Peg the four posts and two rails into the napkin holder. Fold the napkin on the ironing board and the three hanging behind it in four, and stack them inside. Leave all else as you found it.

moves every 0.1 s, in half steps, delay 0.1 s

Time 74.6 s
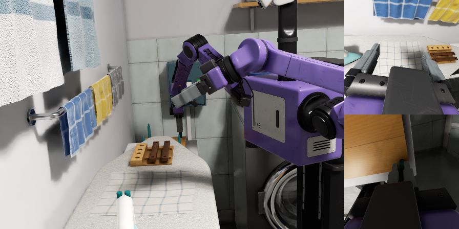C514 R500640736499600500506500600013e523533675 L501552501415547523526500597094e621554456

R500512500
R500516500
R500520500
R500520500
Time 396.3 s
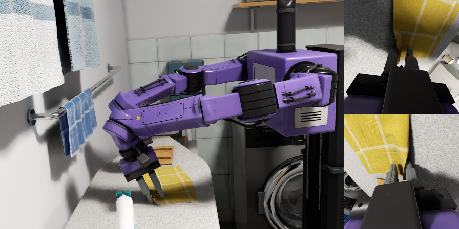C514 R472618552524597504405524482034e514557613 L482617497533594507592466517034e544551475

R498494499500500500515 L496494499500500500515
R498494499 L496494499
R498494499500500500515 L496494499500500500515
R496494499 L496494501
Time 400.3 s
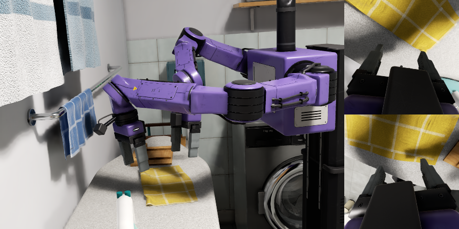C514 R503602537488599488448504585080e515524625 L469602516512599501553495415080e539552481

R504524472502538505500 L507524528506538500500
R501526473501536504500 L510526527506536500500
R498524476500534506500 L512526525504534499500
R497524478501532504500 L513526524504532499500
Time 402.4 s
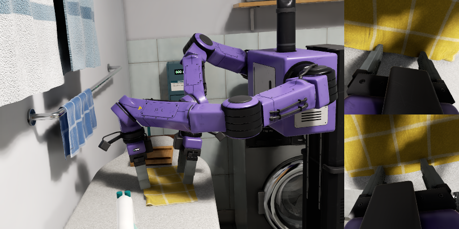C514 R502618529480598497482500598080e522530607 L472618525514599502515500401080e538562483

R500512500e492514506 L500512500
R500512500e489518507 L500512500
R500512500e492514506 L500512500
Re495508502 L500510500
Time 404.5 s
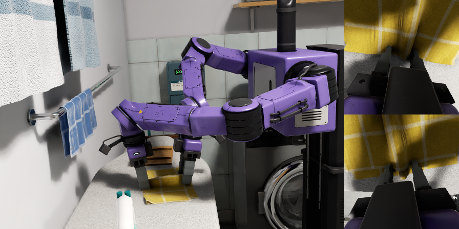C514 R502620529480598496482500598044e520533608 L472620525513599503515501401044e538564483

R500510500500500500494 L500506500498500499494
R498510499500500500490 L498506499498500499490
hold
R500510500500500500493 L501506498501500498494
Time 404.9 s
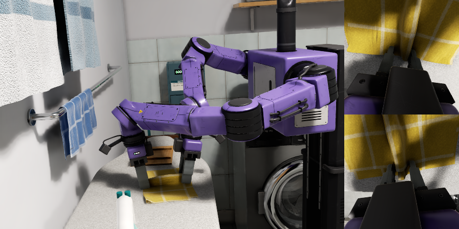C514 R502620529480598496482500598034e520533608 L472620525513599502515500401034e538564483

R498510499 L499506497
R498510499500500500495 L499506497500500500494
hold
R500510500500500500494 L501506498500500500495
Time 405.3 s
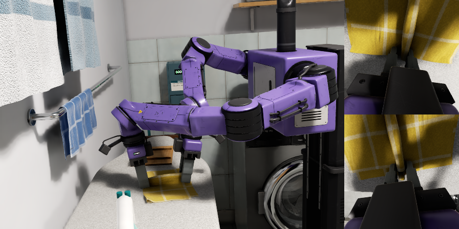C514 R502620529479598496482500598023e520533608 L472620525513599502515500401022e538564483

hold
R498510499500498500494 L498506499501500498494
hold
R500510500 L501506498498500499500
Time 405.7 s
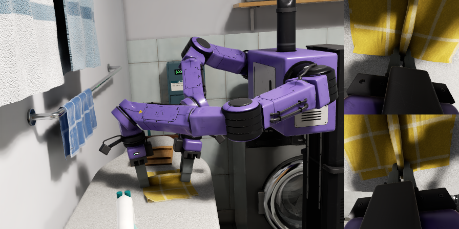C514 R502620529479598496482500598012e520533608 L472620525514599503515501401012e538564483

hold
hold
hold
R501510498500500500494 L499506497500500500494
R501510498500500500494 L499506497500500500494
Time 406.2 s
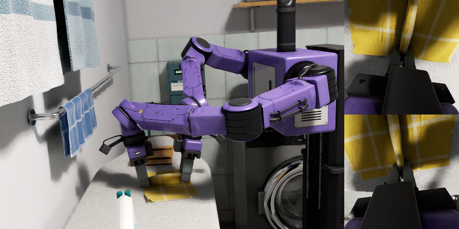C514 R502620529479598496481500598012e520533608 L472620525513599502515500401012e538564483

R500510500500500500495 L501506498501500498495
R500510500500500500495
R500510500500500500495
hold
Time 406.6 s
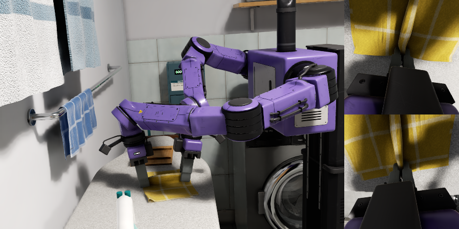C514 R502620529479598496481500598009e520533608 L472620525514599503515500401008e538564483

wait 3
R501508498501504498500 L498502499500502500500
R501504498501510498500 L498498499
R501498498 L498492499
R500490500 L500486500
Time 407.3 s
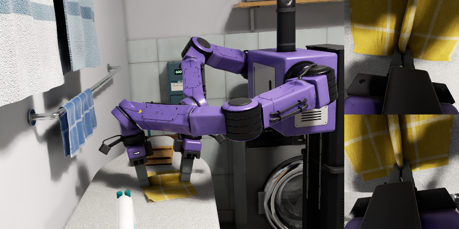C514 R502620529480598497485500599009e520533608 L472620525514599502514500401008e538564483

R502480501 L500480500
R501474503 L500476500
R502472501e502486507 L500472500
R502470501e499488508 L501468498
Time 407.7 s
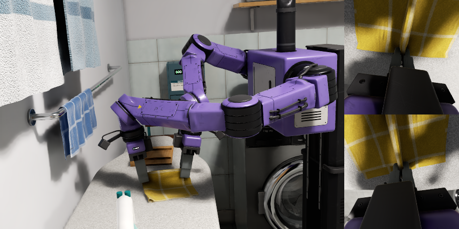C514 R502616529480598497486500599009e521530608 L472616525514599502514500401007e538562483

R500468500500498500500 L500468500
R499466502 L498464499500498500500
R501462503 L500462500e497486501
R501460503500498500500 L500460500e497482501
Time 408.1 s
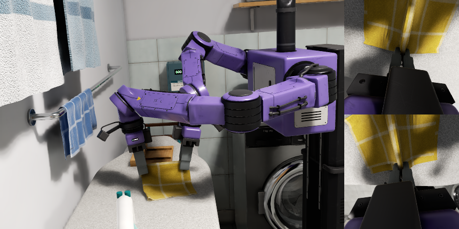C514 R502610529480598497485500599009e521528610 L472610525514599503515500401007e538558483

R501456503500496500500 L502456501500498500500e498476499
R502452505501496498500 L502452501500496500500e498470499
R504448508501496498500 L504448501500494500500
R504444508501494498500e505474517 L504444501500494500500
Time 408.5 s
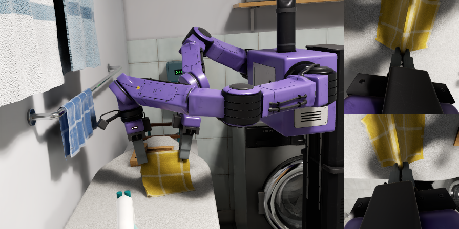C514 R502602530480598496483500599009e521524612 L472602525514599503516500401007e538555482

R504444508e504480518 L503444503500494500500
R504446508501494498500 L503446503500494500500
R504454508 L501454503
R502466507501496498500 L502466501500496500500
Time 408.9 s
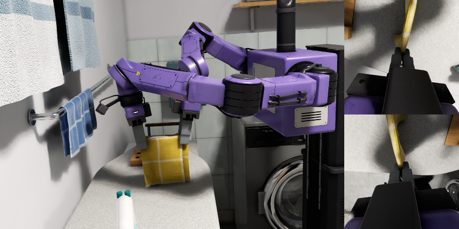C514 R502591531481598496480500598009e522520615 L473591525513599503520501402007e538549482

R501482503 L502480501
R502494501
hold
hold
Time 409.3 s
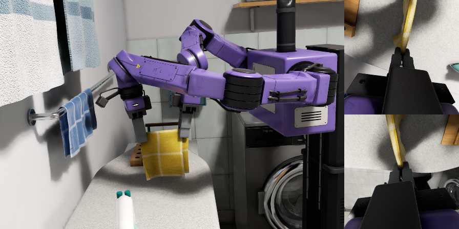C514 R503586532482598496478500598009e523518616 L473586525513599503522500402007e538546483

hold
hold
hold
hold
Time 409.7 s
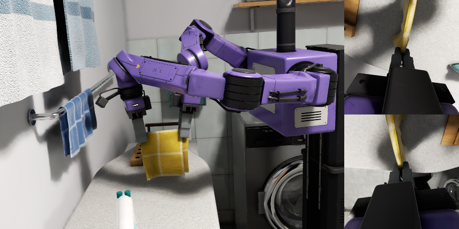C514 R503586532482598496478500598009e523518617 L473586525513599503522500402007e538546483

hold
hold
hold
hold
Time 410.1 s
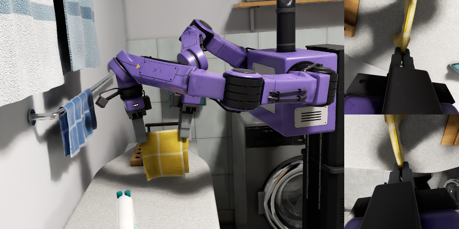C514 R503586532482598496478500598009e523518617 L473586525513599503522500402007e538546483

hold
hold
hold
hold
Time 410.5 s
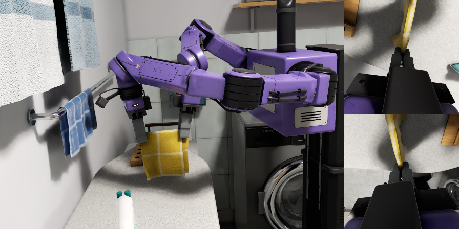C514 R503586532482598496478500598009e523518617 L473586525513599503522500402007e538546483

hold
R499500502500498500500
R499496508500494500500 L501498503500494500500
R500490517500488500500 L502490507500488500500
R500484530500482500500 L505482510500480500500
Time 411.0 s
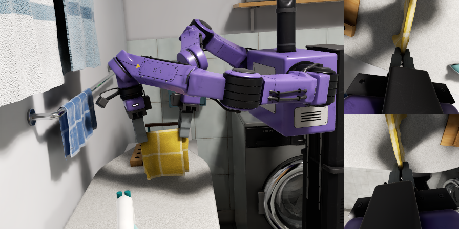C514 R503586532482598496477500597009e523518617 L473586525513599504523501403007e538546483

R501478540501476498500e485492550 L507478515500476500500
R498474548501470498500e482494559 L509474518500470500500
R498474554501468496500e480498563 L510474520500468500500
R496474556503466497500e484498564 L510474520500466500500
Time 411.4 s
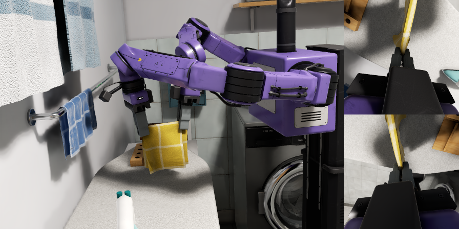C514 R502581540483598492461500592009e520516625 L475581528512599506539501408007e539542483

R496478556503466497500e484502564 L514476522501464498500
R494480555503464499500e487506563 L513480524501464498500
R494486555503464499500e487510563 L515484524500464500500
R491490556503464499500 L514488526500464500500
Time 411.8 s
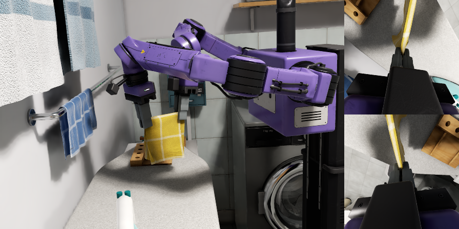C514 R501577550486599490441500581009e517516638 L477577532511599509559500419006e540538483

R491492556503464497500 L514492526500462500500
R489494556503462497500 L515494529500462500500
R489496556503462497500 L517494529500462500500
R487496557503462499500e493526557 L519494532500462500500e506488500
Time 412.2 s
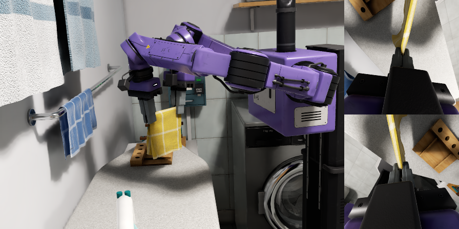C514 R500575559490599489426500567009e515519649 L479575537509599511574500433006e541534482

R487496557503462499500 L520496533500462500500
R485496556503462499500 L520498534500462500500
R483496555503462499500 L519498536501462498500
R484498554503462499500 L520496539501462498500
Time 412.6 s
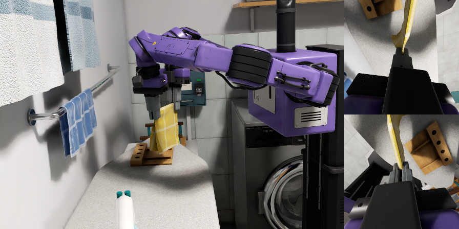C514 R497574571494599488410500544009e514524659 L483574543506599512590500456003e543532482

R483498555503460499500 L522496539500460500500
R484498554503460499500e502526543 L524498542500460500500
R482498553503460499500e501528539 L523498544500460500500
R480500552502460501500 L522500546500460500500e500480513
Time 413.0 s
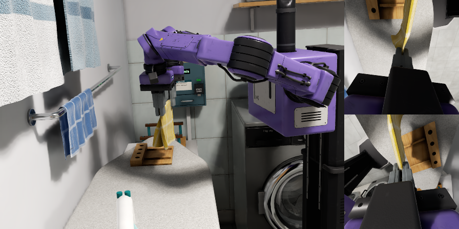C514 R493573581498599488402500520009e514528668 L487573551503599514598500480003e544527483

R480500552502460501500 L522500546500460500500e499480515
R481500548502462501500 L524500546500462500500
R483502543504464499500 L520500545500464500500
R486502535504472501500 L517500538500470500500
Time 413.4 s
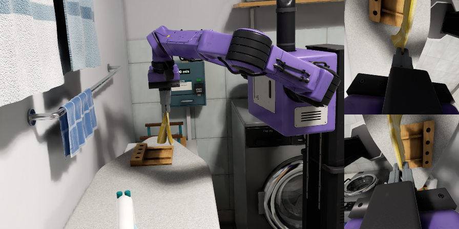C514 R490573589500599488400500497009e515533674 L491573558500599514600500502003e544524486

R489502526502478501500 L514502528502478501500
R493502514500488500500 L507502515502486501500
R498502506
hold
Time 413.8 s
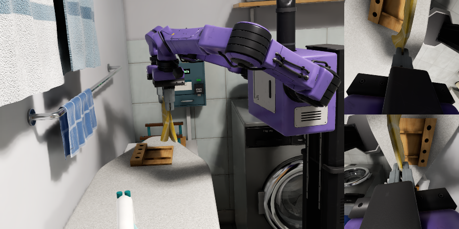C514 R488573594502599490402500482009e516534677 L493573564497599514598501519003e544520488

hold
R500502500500500500500
hold
hold
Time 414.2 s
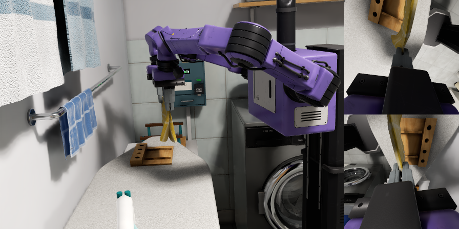C514 R488573594502599490402500482009e516534677 L493573564497599514598500519003e544520488

hold
B500500497
B500500489
B500500477
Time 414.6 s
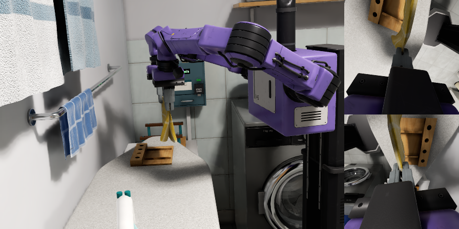C514 R488573595502599490402500482009e516534677 L493573565497599514598500518003e544520488

R501502504 L501502504 B500500465
R500502506 B500500454
B500500444
B500500435
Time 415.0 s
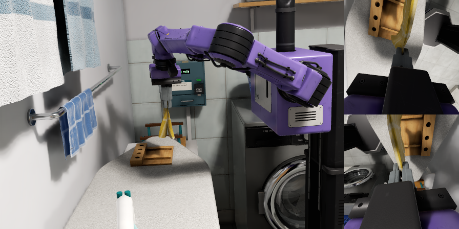C514 R489573608501599490400500493009e525534685 L491573578499599514600500507003e535520495

B500500429
R501502503 B500500424
L501500503 B500500421
B500500419
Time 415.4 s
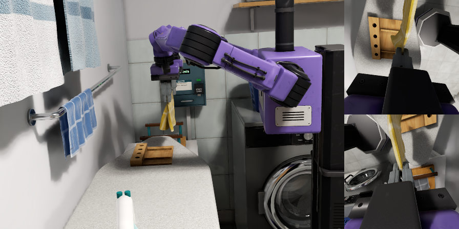C514 R495573629499599490401500511009e546534700 L491573598501599514599500489003e517520511

B500500420
L501502498500502500500 B500500423
B500500427
B500500433
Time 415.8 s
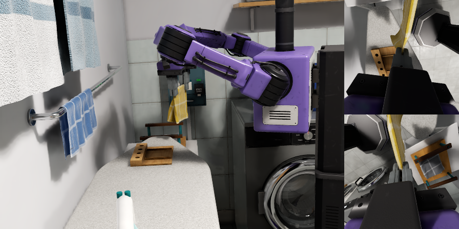C514 R510573656496599490407500537009e574535710 L498572628505599513593500463003e502520534

B500500441
B500500451
R499502497 B500500461
B500500472
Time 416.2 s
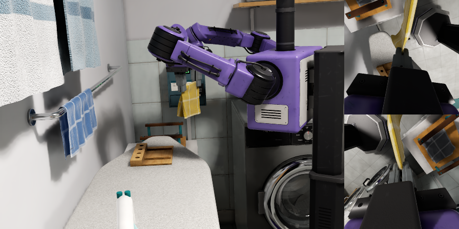C514 R522573671494599491414500551009e597535714 L506572645507599512586500448003e494520553

L498502495500498500500 B500500485
R497500497
hold
hold
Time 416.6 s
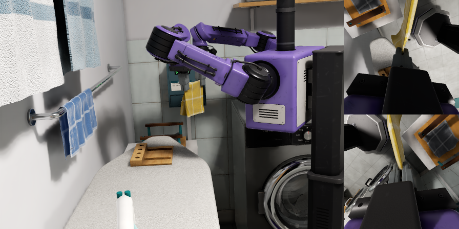C514 R525573674494599491416500555009e603534714 L509572649507599512584500446003e492520559

hold
hold
hold
hold
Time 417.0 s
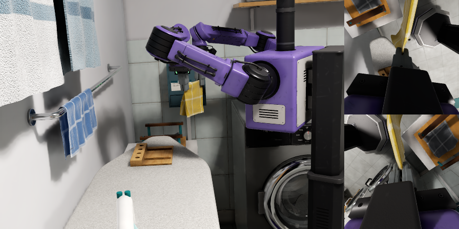C514 R525573674494599491416500555009e603534714 L508572648507599512584500446003e492520559

hold
R492502512502496501500 L497502509500496500500
R484504528501492503500 L492504523501492503500
R473508546502486505500 L484506539502488505500
R465510558504484508500 L479510550504484508500
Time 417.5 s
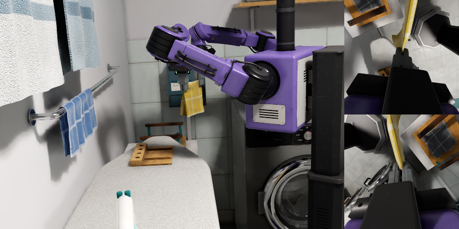C514 R524572676494599492415499553009e602535714 L508572650507599512585501448003e493520560

R456514565507480511500e489526502 L472512556505482510500
R449516569508480513500e487530502 L469516559506480513500
R446518570507480515500e485532501 L466518560507480515500
R444520570506480515500e481534500 L464520560507478515500
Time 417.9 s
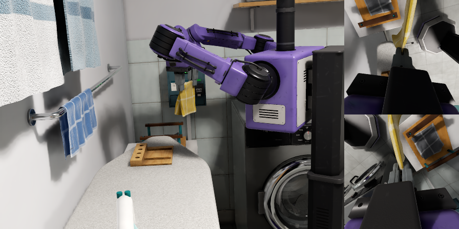C514 R516574687489599494410493542009e600539714 L503574659500599515590507457003e495519568

R443522567505480517500 L463522557507480515500
R442526563507480517500 L461524556507480515500e516510546
R441526560507482517500 L458526553507480517500e518514546
R440526557506482519500 L456528553506482519500e519516549
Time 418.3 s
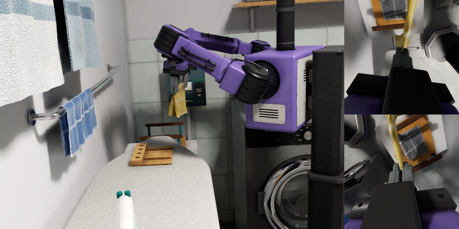C514 R506578699481598494406483530009e597545714 L497578670488598518594517470003e498520576

R434528557505482521500 L454530552506482519500e523516550
R432532557505482521500 L453532551504482520500e526520553
R427536557505482523500 L448538552503480522500
R423538556506482525500 L444542552502480524500
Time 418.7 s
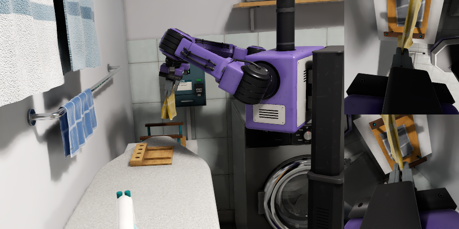C514 R496582708472596495406473520009e592551712 L489582679477595519594527480003e502524586

R423544552505482527500 L442548550504482525500
R427546545503484527500 L443550544502484526500
R435546535504490525500e467530478 L446550532502488526500
R442544526502494524500e473530480 L450548523502492524500
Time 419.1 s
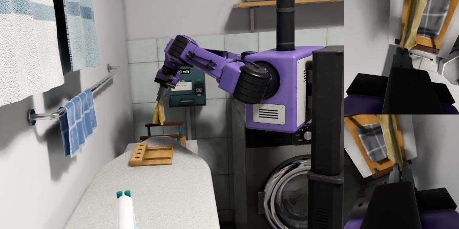C514 R480590719458590492410458507009e585556708 L478591689460590516590542492003e509531597

R450544516502498524500e484532486 L454548516502496524500
R456542512502500524500e491532490 L456548510501498522500
R459544509503502522500 L461548510499500521500
R463544508504502520500 L463548508499500521500
